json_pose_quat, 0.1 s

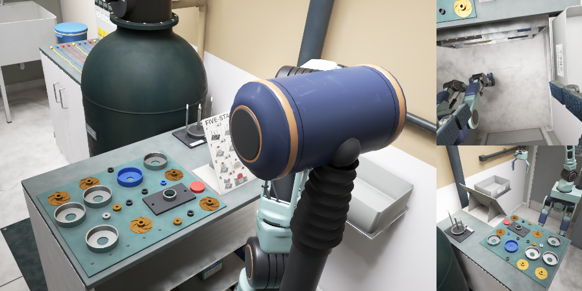R 150 -430 312, 3 0 -100, -2 -100 0, 138. Base. Camera -204 525 974, 52 -66 -55, -75 -66 8
{"arm": {"position": [0.150, -0.430, 0.312], "rotation": [0.002, 1.000, -0.008, 0.013], "gripper": 0.138}, "base": [0.000, 0.000, 0.000]}

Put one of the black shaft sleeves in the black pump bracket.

{"arm": {"position": [0.181, -0.440, 0.316], "rotation": [0.001, 0.997, -0.039, 0.062]}}
